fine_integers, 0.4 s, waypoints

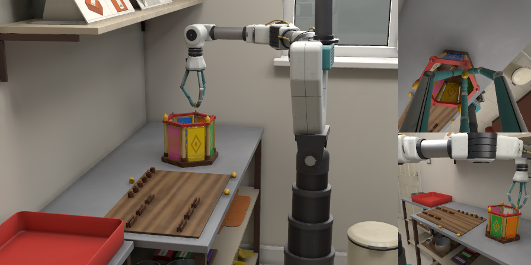R 551 -568 214, -1 1 -100, -99 -17 0, 14, tips 0 -12 199, 12 7 199, -12 7 199. Base. Camera -195 1854 793, 28 -92 -27, -96 -29 -1
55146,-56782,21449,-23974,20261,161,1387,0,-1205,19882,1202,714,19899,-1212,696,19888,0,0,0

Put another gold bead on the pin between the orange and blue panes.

55713,-58358,20659,-24010,20282,-18,0,0,-79,19540,-230,-165,19347,269,-146,19315,11,-5,1
